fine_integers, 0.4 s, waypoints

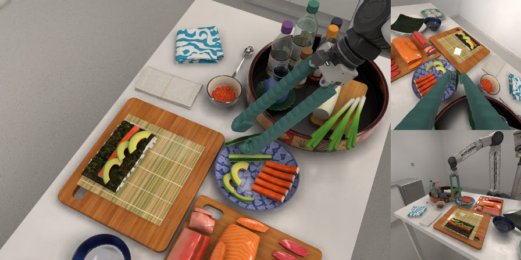R 648 189 65, 9 55 -83, 100 -3 9, 37. Camera 184 472 904, 52 -16 -84, -31 -95 0
64807,18905,6494,-19223,-19136,-6772,3747

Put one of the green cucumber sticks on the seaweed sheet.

65385,18693,6731,-18773,-18793,-7526,3247
